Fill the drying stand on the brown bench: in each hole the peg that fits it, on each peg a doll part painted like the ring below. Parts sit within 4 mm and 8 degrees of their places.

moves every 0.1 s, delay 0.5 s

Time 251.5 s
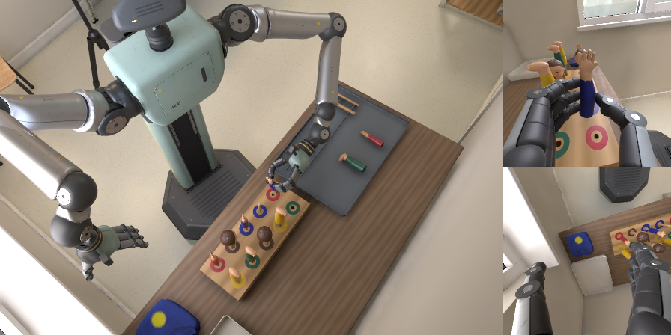C564 R402747315500600500578500563126t500425645i523574647m500574647r477574647e353671372 L500821388433516428429513569019t500520645i523482646m500483647r477483647e556770509

L497501497499499501500
hold
hold
hold
L500501501
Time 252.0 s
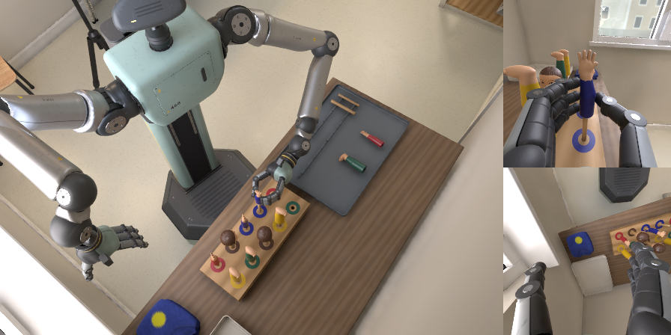C564 R402747314500600500578500563126t500425645i523574647m500574647r477574647e353671372 L492822380439504421421502561019t500520645i523482646m500483647r477483647e552782504

L501503501
L501504501
L500505501
L500505501
L500504501
L500502501
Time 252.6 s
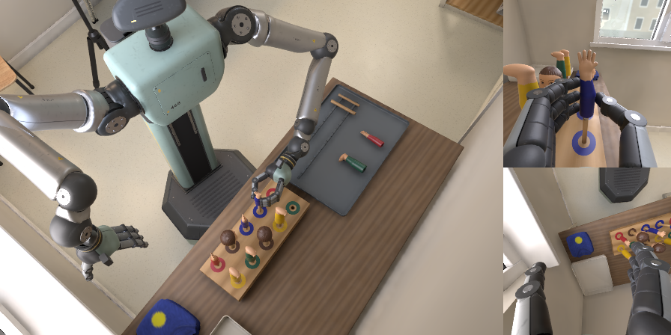C564 R402747315500600500578500563126t500425645i523574647m500574647r477574647e353671372 L492823379439503421421502561019t500520645i523482646m500483647r477483647e551782504

L499501501
L499501501
L500501501
L500502501
L500503501
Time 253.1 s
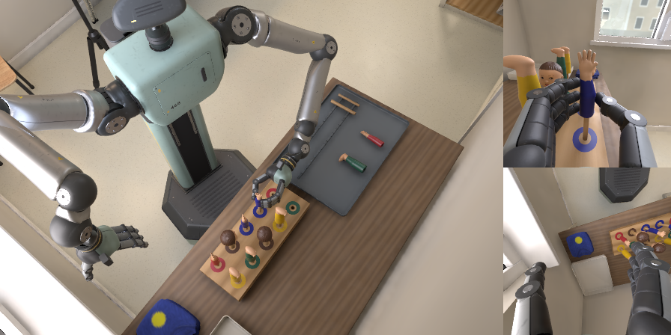C564 R402747314500600500578500563126t500425645i523574647m500574647r477574647e353671372 L492826379439503421421502561019t500520645i523482646m500483647r477483647e551783503

L499504501
L499505501
L499505501
L499505502
L499505502e500501496
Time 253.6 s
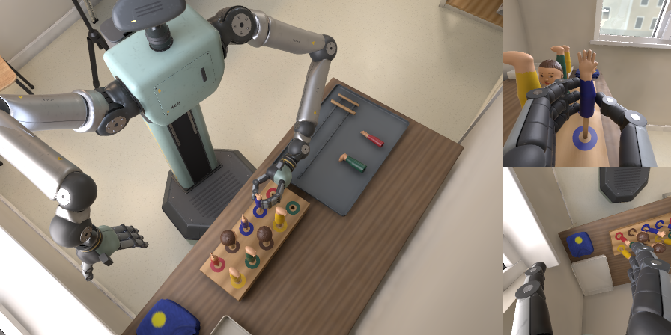C564 R402747314500600500578500563126t500425645i523574647m500574647r477574647e353671372 L492827380439504421421502561019t500520645i523482646m500483647r477483647e550784503

L500505501
L500505501
L500505501
L499504501
L499502501
